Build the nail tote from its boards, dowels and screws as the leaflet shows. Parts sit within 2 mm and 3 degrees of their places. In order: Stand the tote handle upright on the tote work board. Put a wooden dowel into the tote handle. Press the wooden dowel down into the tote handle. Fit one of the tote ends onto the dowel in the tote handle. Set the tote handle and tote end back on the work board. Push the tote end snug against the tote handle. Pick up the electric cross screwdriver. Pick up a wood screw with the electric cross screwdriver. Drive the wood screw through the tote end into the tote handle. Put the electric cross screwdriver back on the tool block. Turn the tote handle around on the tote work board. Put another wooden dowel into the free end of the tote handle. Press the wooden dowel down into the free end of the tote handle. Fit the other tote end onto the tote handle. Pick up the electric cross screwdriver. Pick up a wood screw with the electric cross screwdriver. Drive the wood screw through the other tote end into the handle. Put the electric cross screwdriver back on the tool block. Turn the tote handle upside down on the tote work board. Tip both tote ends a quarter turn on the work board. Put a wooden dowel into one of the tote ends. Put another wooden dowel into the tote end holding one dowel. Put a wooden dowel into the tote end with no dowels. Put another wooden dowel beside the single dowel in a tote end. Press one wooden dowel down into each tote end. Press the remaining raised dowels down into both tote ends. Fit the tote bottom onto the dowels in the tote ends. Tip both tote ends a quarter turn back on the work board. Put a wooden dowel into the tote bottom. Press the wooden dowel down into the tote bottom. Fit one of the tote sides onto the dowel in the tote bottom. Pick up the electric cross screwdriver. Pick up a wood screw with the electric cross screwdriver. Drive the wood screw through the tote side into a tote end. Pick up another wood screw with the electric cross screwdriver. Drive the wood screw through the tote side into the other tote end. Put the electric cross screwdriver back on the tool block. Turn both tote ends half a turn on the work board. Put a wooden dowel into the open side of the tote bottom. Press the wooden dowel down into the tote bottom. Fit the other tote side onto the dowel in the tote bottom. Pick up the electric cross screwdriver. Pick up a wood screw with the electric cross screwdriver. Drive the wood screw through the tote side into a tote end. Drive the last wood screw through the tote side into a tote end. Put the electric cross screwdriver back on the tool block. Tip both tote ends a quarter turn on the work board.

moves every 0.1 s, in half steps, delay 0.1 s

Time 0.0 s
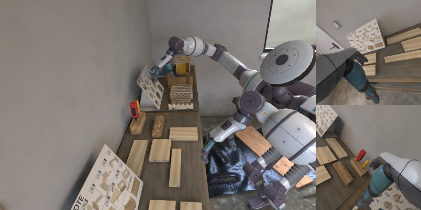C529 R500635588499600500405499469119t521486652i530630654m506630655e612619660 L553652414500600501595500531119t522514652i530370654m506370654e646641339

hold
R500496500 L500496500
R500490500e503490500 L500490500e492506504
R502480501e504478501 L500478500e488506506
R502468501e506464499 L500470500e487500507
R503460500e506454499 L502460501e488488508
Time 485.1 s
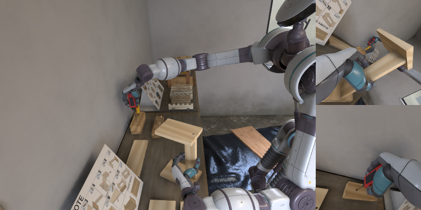C529 R443660550499600501408499538035t508528651i531579654m508588655e568615599 L525678432554501584584500446048t522476653i530407655m505407655e627696390

hold
R500496500
hold
hold
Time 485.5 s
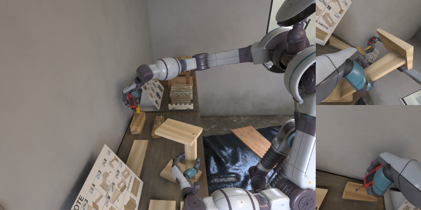C529 R443660550499600501408499538035t508528651i531579654m508588655e568615599 L525678432554501584584500446048t522476653i530407655m505407655e627696390

hold
R500498500
R500502500
R500506500
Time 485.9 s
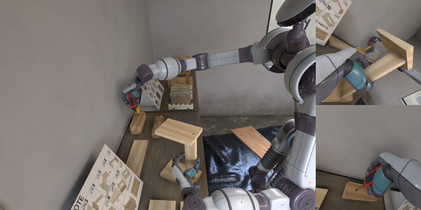C529 R443660550499600501408499538035t508528651i531579654m508588655e568615599 L525678432554501584584500446048t522476653i530407655m505407655e627696390

R503508500t510540488
R502508501
R500508500
R500508500
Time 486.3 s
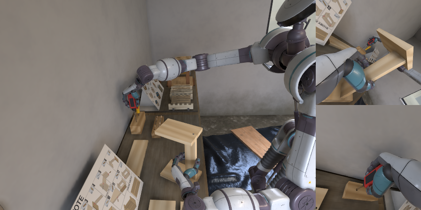C529 R443662550499600501408499538035t509528651i531579654m508588655e568616599 L525678432554501584584500446048t522476653i530407655m505407655e627696390

R501508498
R501508498
R500508500
R500508500
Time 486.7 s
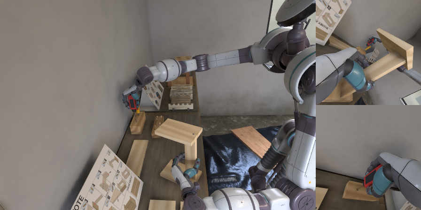C529 R443664551499600501408499538035t509528651i531579654m508588655e568617599 L525678432554501584584500446048t522476653i530407655m505407655e627696390

R501498498
hold
R500498500
hold
